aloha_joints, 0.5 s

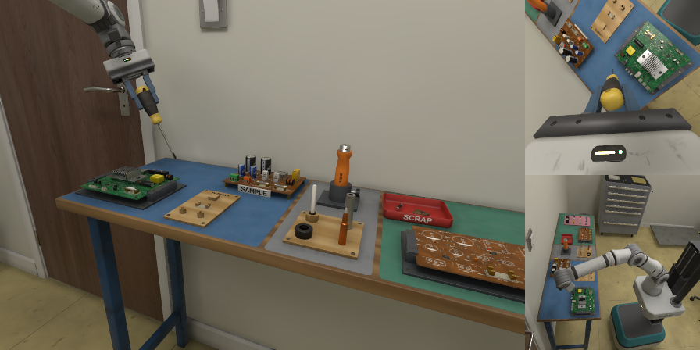R joints -14 42 60 -26 89 -24, 696 54 208, -5 -47 -88, -66 68 -32, 34. Torso joints 402. Base. Camera 11 -457 294, 91 26 -33, 28 -96 2
[-0.239, 0.735, 1.039, -0.457, 1.547, -0.422, 0.30, 0.402, 0.000, 0.000, 0.000]

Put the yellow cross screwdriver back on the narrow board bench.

[-0.289, 1.041, 0.818, -0.833, 1.730, -1.006, 0.22, 0.402, 0.000, 0.000, 0.000]
